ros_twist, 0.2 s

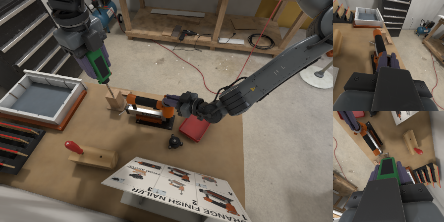R 432 -128 1238, 0 0 -100, 94 -34 0, 46. L 336 52 1007, -32 -88 -34, -94 34 0, 12. Base. Camera 717 141 1544, -51 -13 -85, -22 98 -2

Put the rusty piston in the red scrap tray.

right_twist: {linear: {x: 0.000, y: 0.000, z: 0.000}, angular: {x: 0.00, y: 0.00, z: 0.00}}
right_gripper: {position: 0.036}
left_twist: {linear: {x: 0.002, y: 0.002, z: 0.074}, angular: {x: 0.00, y: 0.00, z: 0.00}}
left_gripper: {position: 0.000}
cmd_vel: {linear: {x: 0.000, y: 0.000}, angular: {z: 0.00}}
